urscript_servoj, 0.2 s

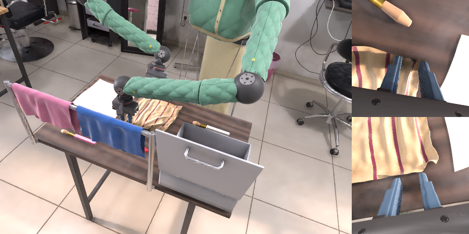R joints 68 42 -124 132 5 -72 100, 489 -102 782, 55 16 -82, 28 -96 0, 28. L joints 67 20 -96 89 68 -76 89, 733 -53 776, 0 1 -100, 28 -96 -1, 28. Torso joints 780. Camera 1330 587 1653, -62 -38 -69, -60 80 10
servoj([1.1934, 0.7409, -2.1575, 2.3119, 0.0951, -1.2626, 1.7513]) # right
rq_move(191) # right
servoj([1.1713, 0.3562, -1.6788, 1.5561, 1.1797, -1.3305, 1.5581]) # left
rq_move(190) # left
set_torso([0.780])

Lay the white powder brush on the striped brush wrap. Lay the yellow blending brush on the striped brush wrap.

servoj([1.2055, 0.7560, -2.1490, 2.3529, 0.1085, -1.2872, 1.7410]) # right
servoj([1.1891, 0.3637, -1.6696, 1.5790, 1.1932, -1.3494, 1.5653]) # left
